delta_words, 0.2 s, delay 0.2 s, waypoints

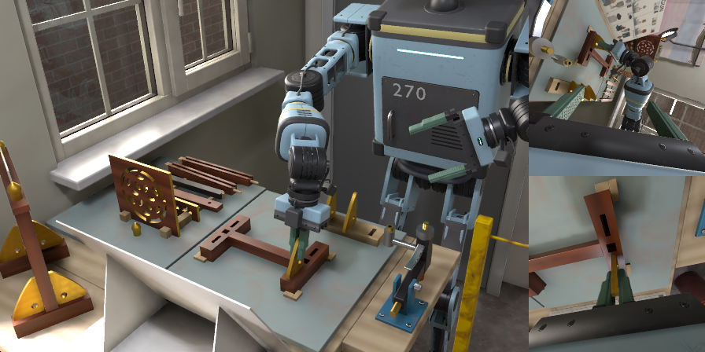R 40 727 949, -12 98 -17, 83 0 -56, 7. L 308 516 989, -90 41 16, -40 -91 7, 110. Base. Camera 824, -2 49 87, 100 5 0

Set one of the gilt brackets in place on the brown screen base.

R down 13 tipaway 0 close 7 L right 1 up 1 near 1 tipaway 0 B500500500
